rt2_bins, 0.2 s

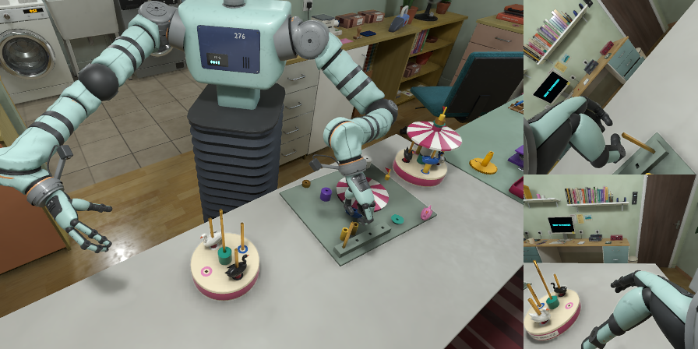R 645 -120 200, -35 62 -70, 88 47 -2, 81, tips 13 -10 103, 18 89 104, 3 90 105. L 466 409 146, 6 5 -100, -76 -65 -7, 8, tips 14 -24 91, 15 -54 92, 5 -36 62. Base. Camera 1002 263 711, -75 -12 -65, -18 98 2

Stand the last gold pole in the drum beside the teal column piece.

0 128 128 128 128 128 128 0 128 128 128 128 128 128 128 128 128 128 127 127 128 128 128 227 128 128 128 128 128 128 128 128 128 128 128 128
